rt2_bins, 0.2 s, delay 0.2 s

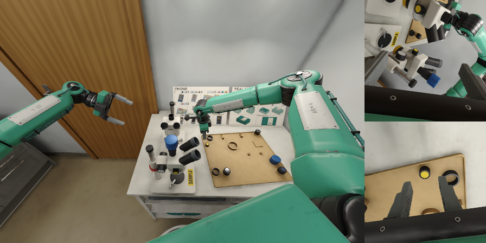R 578 -310 105, -9 -15 -98, 95 -29 -4, 40. L 646 96 327, -29 -81 -50, 9 -55 83, 110. Base. Camera 136 -25 690, 70 -22 -68, -30 -95 0

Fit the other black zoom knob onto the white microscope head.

0 125 123 110 119 128 132 161 128 128 128 128 128 128 0 128 128 128
